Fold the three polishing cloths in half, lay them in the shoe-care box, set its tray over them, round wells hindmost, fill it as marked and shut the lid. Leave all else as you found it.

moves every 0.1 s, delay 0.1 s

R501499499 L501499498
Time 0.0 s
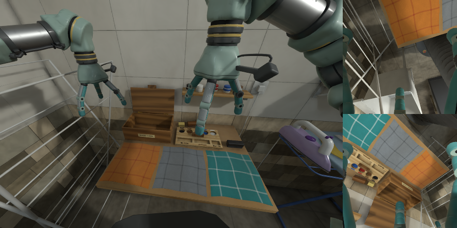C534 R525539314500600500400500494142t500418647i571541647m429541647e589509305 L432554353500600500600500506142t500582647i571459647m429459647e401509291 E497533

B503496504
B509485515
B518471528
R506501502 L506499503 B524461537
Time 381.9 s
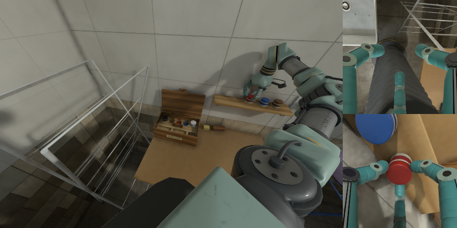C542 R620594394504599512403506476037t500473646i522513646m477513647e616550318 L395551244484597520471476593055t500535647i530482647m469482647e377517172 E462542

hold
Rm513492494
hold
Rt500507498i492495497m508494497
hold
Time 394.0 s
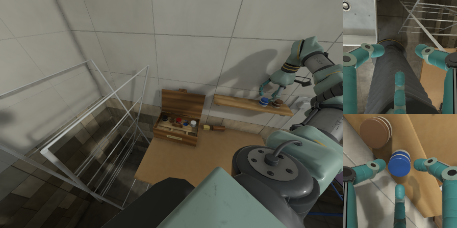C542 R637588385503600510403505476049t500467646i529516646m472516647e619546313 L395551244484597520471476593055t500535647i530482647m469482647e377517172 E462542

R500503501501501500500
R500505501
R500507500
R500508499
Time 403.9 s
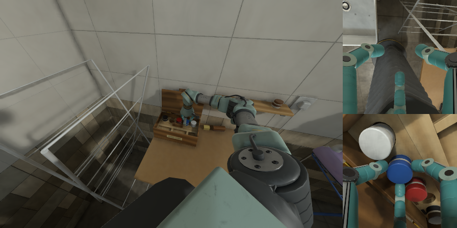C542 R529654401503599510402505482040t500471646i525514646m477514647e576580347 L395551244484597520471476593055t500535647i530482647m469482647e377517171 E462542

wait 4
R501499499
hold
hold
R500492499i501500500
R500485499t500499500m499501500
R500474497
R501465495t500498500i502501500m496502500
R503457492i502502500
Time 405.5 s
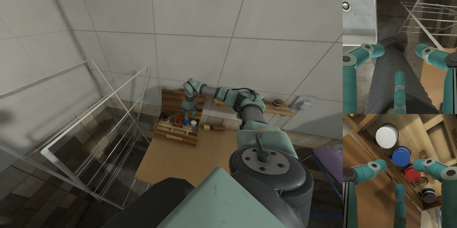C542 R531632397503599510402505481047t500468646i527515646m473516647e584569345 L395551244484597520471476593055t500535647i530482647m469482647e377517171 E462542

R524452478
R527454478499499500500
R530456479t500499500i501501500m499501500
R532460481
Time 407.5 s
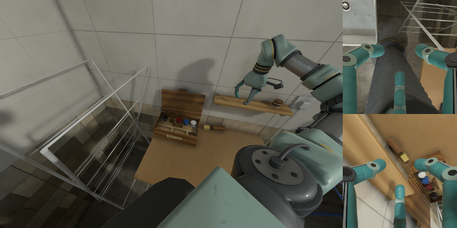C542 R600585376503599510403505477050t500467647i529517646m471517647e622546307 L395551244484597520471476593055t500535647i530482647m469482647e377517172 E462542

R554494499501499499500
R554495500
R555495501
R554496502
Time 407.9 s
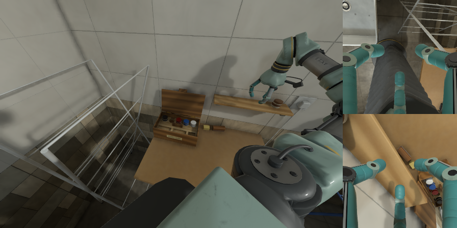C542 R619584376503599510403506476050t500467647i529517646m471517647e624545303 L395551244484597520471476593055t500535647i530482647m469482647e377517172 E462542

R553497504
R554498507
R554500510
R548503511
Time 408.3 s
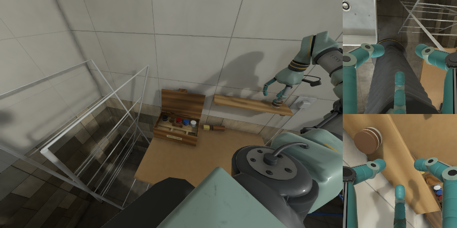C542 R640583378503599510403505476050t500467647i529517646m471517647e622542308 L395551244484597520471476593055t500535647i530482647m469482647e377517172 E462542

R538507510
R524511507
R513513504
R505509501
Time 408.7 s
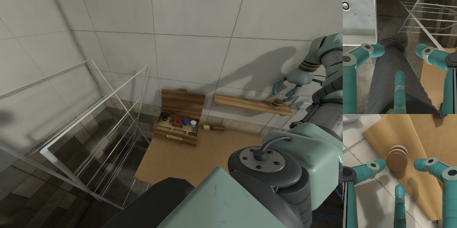C542 R653586382503599510403506476050t500467647i529517646m471517647e617543316 L395551244484597520471476593055t500535647i530482647m469482647e377517171 E462542

hold
hold
hold
hold
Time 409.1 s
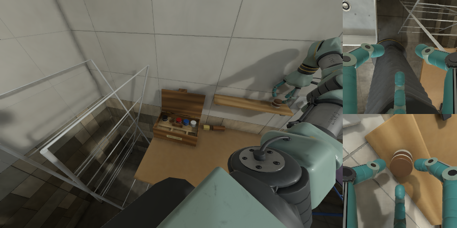C542 R654588382504599511403506476050t500467647i529517646m471517647e616543317 L395551244484597520471476593055t500535647i530482647m469482647e377517172 E462542

hold
hold
R499499498
R499499497
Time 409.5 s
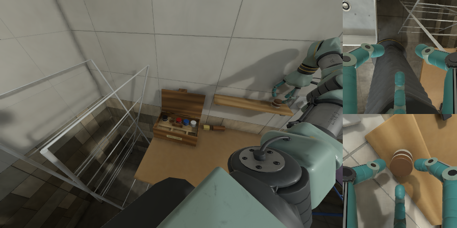C542 R653588383504599510403506476050t500467647i529517646m471517647e616543317 L395551244484597520471476593055t500535647i530482647m469482647e377517172 E462542

hold
hold
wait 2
R499500499
R498502499500500499500
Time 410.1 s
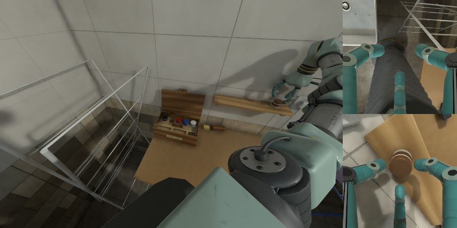C542 R653588382504599511403506476050t500467647i529517646m471517647e617544316 L395551244484597520471476593055t500535647i530482647m469482647e377517172 E462542

R498505499
R499508499
R500509498500500500500
R500509498
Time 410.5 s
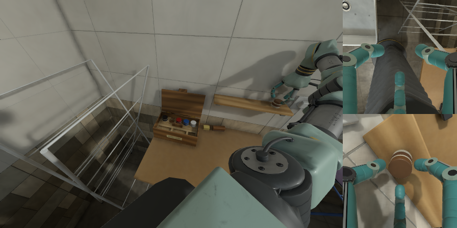C542 R653590383505599510403507476050t500467647i529517646m471517647e617544315 L395551244484597520471476593055t500535647i530482647m469482647e377517172 E462542

R500507498
R499505498
hold
R500500498
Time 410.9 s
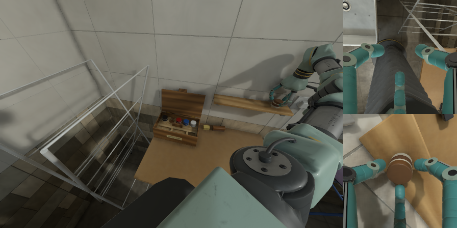C542 R653594383505599510403507476050t500467647i529517646m471517647e618545315 L395551244484597520471476593055t500535647i530482647m469482647e377517172 E462542

R500499498
Rt500504500i497498500m504497499
Rt500505500i496498500m505497499
Rt500505500m505497500
Rt500505500i496498500m504498500
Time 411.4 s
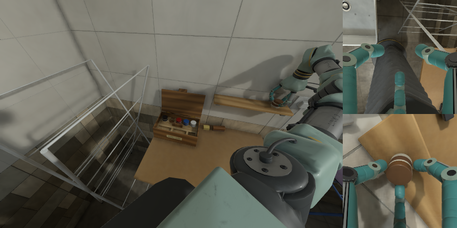C542 R653594383505599510403507476043t500471647i526515646m475514646e618546315 L395551244484597520471476593055t500535647i530482647m469482647e377517172 E462542

Rt500505500i496498500m504498500
Rt500499500m500499500
Rt500502499i499499499m502498499
Rt500507498i494496498m508495497
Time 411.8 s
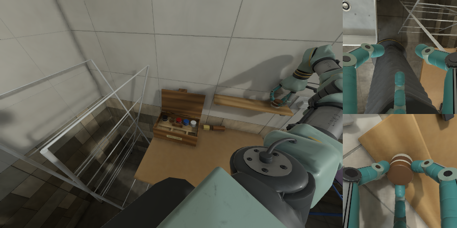C542 R653594383505599510403507476038t500473647i524514647m476514647e618546315 L395551244484597520471476593055t500535647i530482647m469482647e377517172 E462542

Rt500511496i489494496m513493495
hold
hold
Rt500507497i492495496m509494496
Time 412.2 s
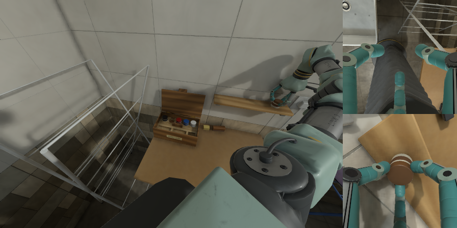C542 R653594383505599510403507476036t500475646i523513646m478514646e618546315 L395551244484597520471476593055t500535647i530482647m469482647e377517172 E462542

Rt500507498
hold
Ri491495497
hold
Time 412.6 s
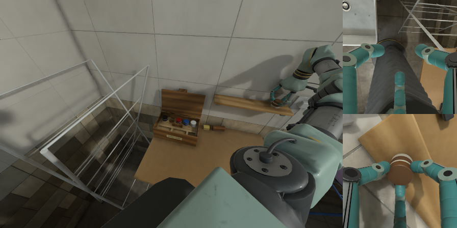C542 R653594383505599510403507476036t500474646i523513646m478513646e618546315 L395551244484597520471476593055t500535647i530482647m469482647e377517172 E462542

R500497498
R500492497
R498486496
R493485494
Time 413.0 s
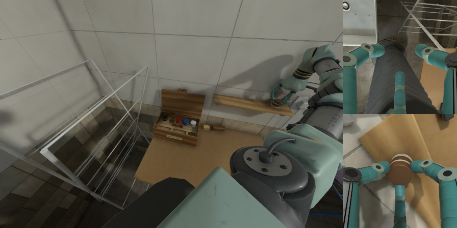C542 R653593383505599510403507476036t500474647i523513646m478513646e618545315 L395551244484597520471476593055t500535647i530482647m469482647e377517172 E462542

R484487491
R468490488t500509497i490495496m510493496
R452493486t500510496i488494495m512492495
R442496487t500511496i487493495m513491494e513503475
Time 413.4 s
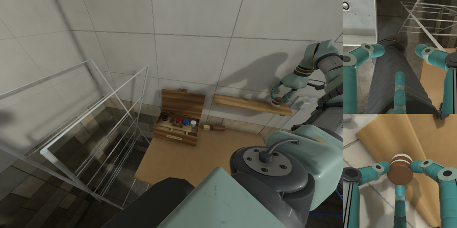C542 R646589380505599510403508476036t500475647i523513646m478513646e622543306 L395551244484597520471476593055t500535647i530482647m469482647e377517171 E462542

R439498489
R442498493
R444499496
R446500498
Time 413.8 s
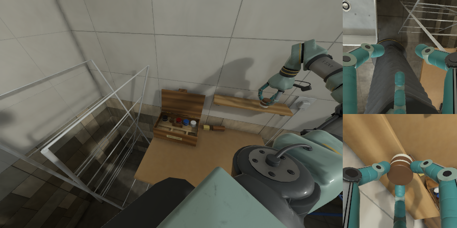C542 R628589377505599510403508476036t500475646i523513646m477513646e624544302 L395551244484597520471476593055t500535647i530482647m469482647e377517172 E462542

R446500498
R446501498
R446501499
R446502500e491509520
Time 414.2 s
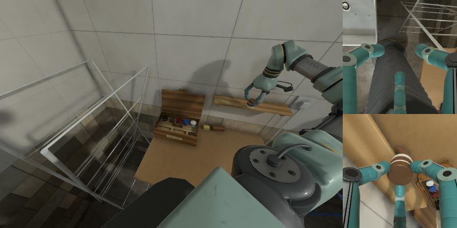C542 R607590377505599510403507476036t500475646i523513646m477513646e623545305 L395551244484597520471476593055t500535647i530482647m469482647e377517172 E462542

R445502502
R446503503
R447503505
R448504506
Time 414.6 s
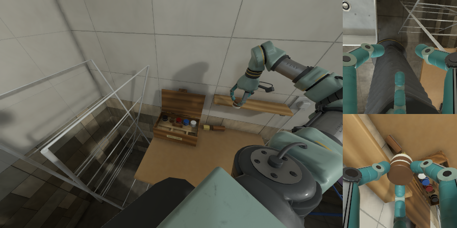C542 R588591378505599510403507476036t500475646i523513646m477513646e619548314 L395551244484597520471476593055t500535647i530482647m469482647e377517172 E462542

R449504508
R450505510
R451506511
R451509512
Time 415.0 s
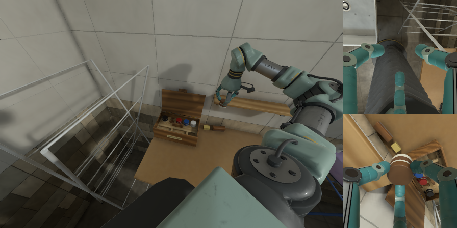C542 R573593381505599510403507476036t500475646i523513646m477513646e613550322 L395551244484597520471476593055t500535647i530482647m469482647e377517172 E462542

R451511512
R451514513
R451516513
R452518513
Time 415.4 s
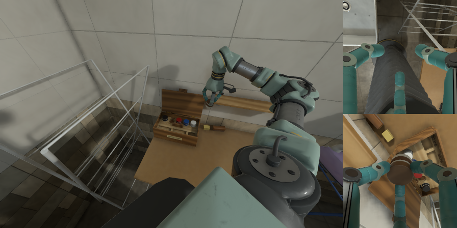C542 R554598387505599510403507476036t500475646i523513646m477513646e600556336 L395551244484597520471476593055t500535647i530482647m469482647e377517171 E462542

R452520513
R453521513
R454522513
R456522513
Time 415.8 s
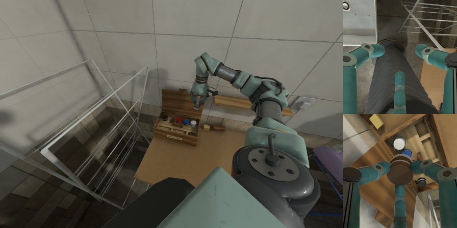C542 R537605392505599510403507476036t500475646i523513646m477513646e587562345 L395551244484597520471476593055t500535647i530482647m469482647e377517171 E462542

R457523513
R457524515
R457526516e456513516
R458528517e456510514
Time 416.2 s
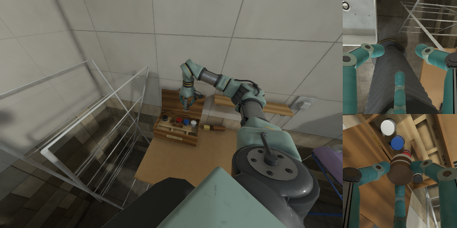C542 R524613396505599509403507476036t500475646i523513646m477513646e577566349 L395551244484597520471476593055t500535647i530482647m469482647e377517171 E462542

R460530518e456509512
R464532517e457514509
R470535515
R478536512e469516502
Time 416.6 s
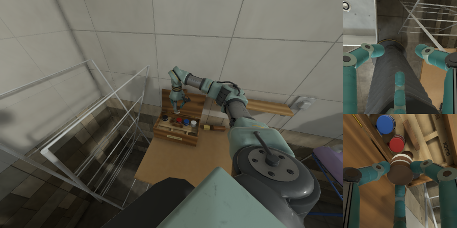C542 R508625404505599509403507476036t500475646i523513646m477513646e559571354 L395551244484597520471476593055t500535647i530482647m469482647e378517171 E462542

R486534509e475514501
R492528506
R496523503
R498518501
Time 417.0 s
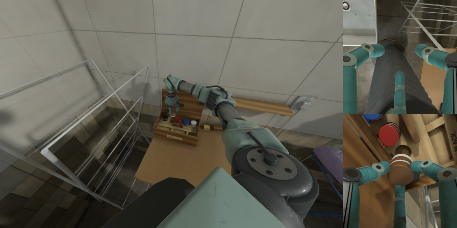C542 R503637407505599509403507476036t500475646i523513646m477513646e553576354 L395551244484597520471476593055t500535647i530482647m469482647e378517171 E462542

R498516500
R500515499
R500514499501499500500
R500513498
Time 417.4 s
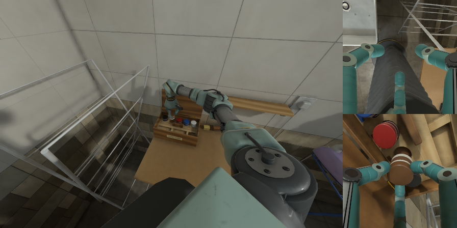C542 R502644408505599510403507476036t500475646i523513646m477513646e551579353 L395551244484597520471476593055t500535647i530482647m469482647e378517171 E462542

R500512498
R501509499
R501507499
R501504499
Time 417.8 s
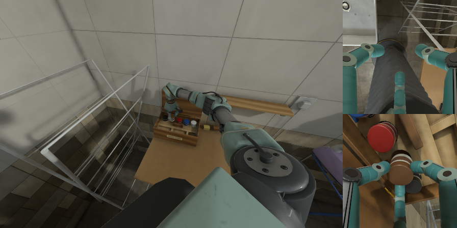C542 R502648408505599510403507475036t500475646i523513646m477513646e551581353 L395551244484597520471476593055t500535647i530482647m469482647e378517171 E462542

hold
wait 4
R501498499
R502498499
hold
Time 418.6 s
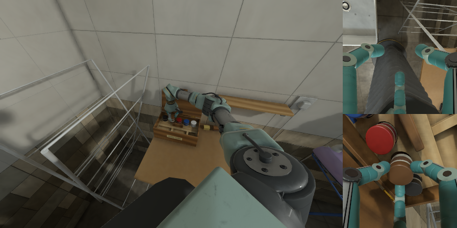C542 R502649407505599510403507475036t500475646i523513646m477513646e551581353 L395551244484597520471476593055t500535647i530482647m469482647e378517171 E462542

hold
hold
hold
R500499500
R500501501
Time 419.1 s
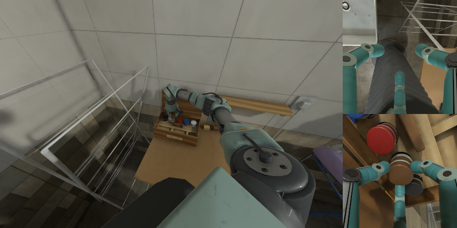C542 R503649408505599510403507475036t500475646i523513646m477513646e551581353 L395551244484597520471476593055t500535647i530482647m469482647e378517171 E462542

R500502501
R501503501
R501504500
R500504500
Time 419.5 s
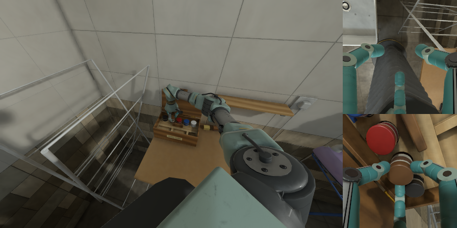C542 R503651408505599510403507475036t500475646i523513646m477513646e550582353 L395551244484597520471476593055t500535647i530482647m469482647e378517171 E462542

R500504499
R500504499
R501505498
R501504498
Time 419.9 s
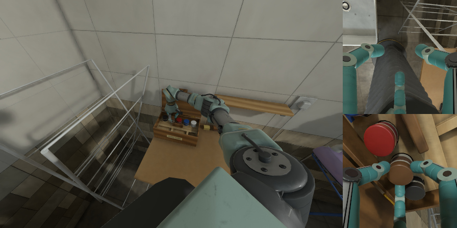C542 R503653409505599510403507475036t500475646i523513646m477513646e549583352 L395551244484597520471476593055t500535647i530482647m469482647e378517171 E462542

R501503499
hold
hold
hold
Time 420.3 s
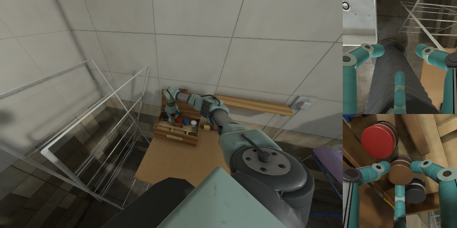C542 R503654409505599510403507475036t500474646i523513646m477513646e549584352 L395551244484597520471476593055t500535647i530482647m469482647e378517171 E462542

Rt500508497i490495496m510494496
Rt500503499i497498499m503498499
Rt500499500i501500500m499500500
Rt500498500i502501500m498501500
Rt500498500i502501500
hold
Ri500500499
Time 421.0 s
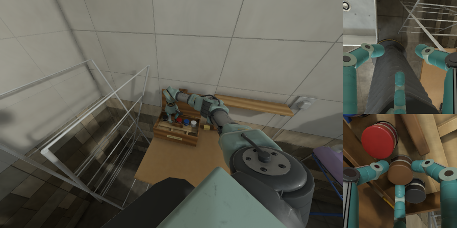C542 R503654409505599510403507475042t500471647i525514647m475514646e549584352 L395551244484597520471476593055t500535647i530482647m469482647e378517171 E462542

Rt500499500i499500500
Ri500500501
Rt500499500i501500501
hold
Rm499500500
R500497498
R500492498
R501484497t500498500i502501500m498501500
R502472495m499501500
R504463492t500497500i503502500m498502500
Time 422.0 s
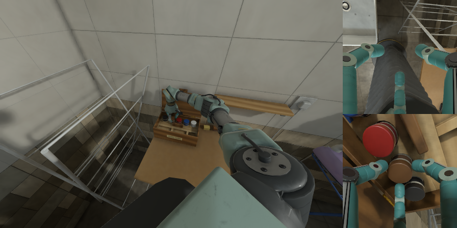C542 R503651408505599511403507475044t500470647i526515647m474515647e550582353 L395551244484597520471476593055t500535647i530482647m469482647e378517171 E462542

R508462487499497500500i502501500
R515469482498494500500t500498500i502501500m498501500
R525478477498490500500
R535485473497488500500t500498500i501501500m498501500
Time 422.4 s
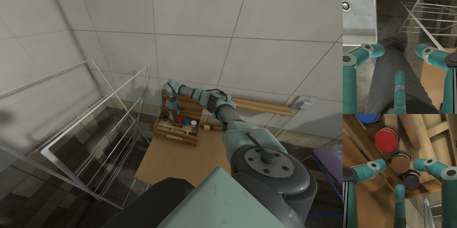C542 R506639404504599510404507471049t500467647i529516647m472516647e560576353 L395551244484597520471476593055t500535647i530482647m469482647e378517171 E462542

R545489470497486500500i501501500
R551491468497486500500t500498500i502501500m498501500
R556492467497486501500
R557494467497486501500
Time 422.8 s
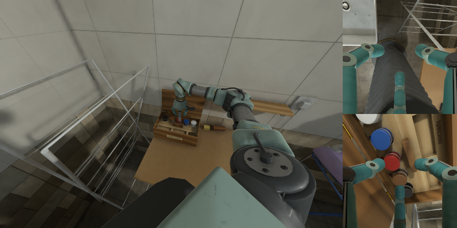C542 R521636394503600508410506456053t500465647i530517647m470517647e580572347 L395551244484597520471476593055t500535647i530482647m469482647e377517171 E462542

R556495469497486500500t500499500
R554496471497486500500
R552498473497487500500
R551499474498488500500
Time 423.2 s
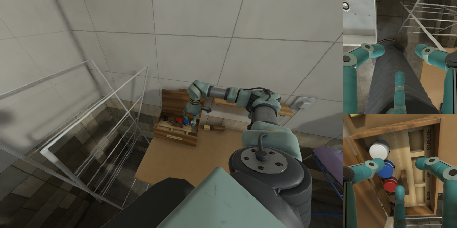C542 R540635384501600505419504441055t500464647i531518647m469518647e597565338 L395551244484597520471476593055t500535647i530482647m469482647e377517171 E462542

R551501474498489500500
R551501475499490500500
R552502475499490500500
R552502476499489500500
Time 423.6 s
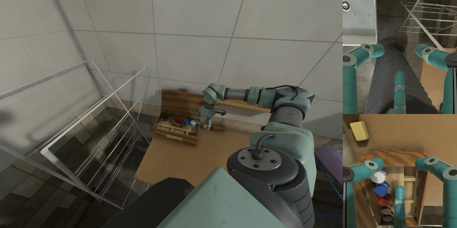C542 R558635375501600504428503431055t500464647i531518647m469518647e610556327 L395551244484597520471476593055t500535647i530482647m469482647e377517171 E462542

R552503476499489500500
R552503476499489500500
R552504476499490500500e517477472
R552504477498490500500
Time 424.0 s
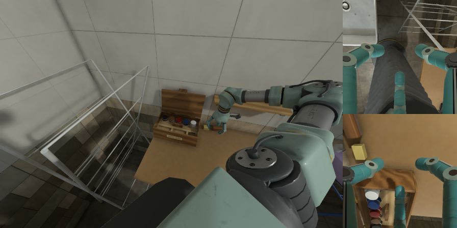C542 R576637367500600503438502422055t500464647i531518647m469518647e617545316 L395551244484597520471476593055t500535647i530482647m469482647e377517172 E462542

R552505477499489500500
R552506477499489500500
R551507477499489500500
R551507478499490500500
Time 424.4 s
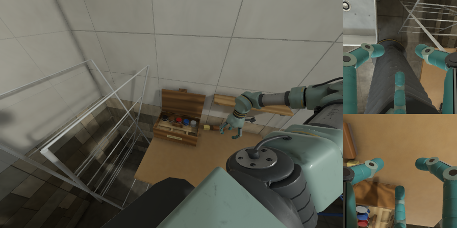C542 R594639360500600501448501414055t500464647i531518647m469518647e621538308 L395551244484597520471476593055t500535647i530482647m469482647e377517172 E462542

R550507478499490500500
R550508478499490500500e507494482
R549509478499490500500e507498483
R549511477498492500500e507503485
